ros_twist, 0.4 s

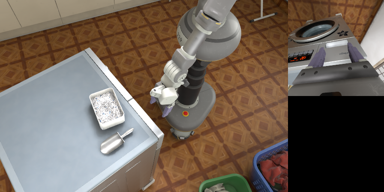R 442 318 120, 24 6 -97, -25 97 0, 72. Camera 719 739 1021, -22 -47 -85, -92 39 2

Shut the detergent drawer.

twist: {linear: {x: -0.060, y: -0.017, z: 0.118}, angular: {x: -0.01, y: 0.00, z: 0.00}}
gripper: {position: 0.094}
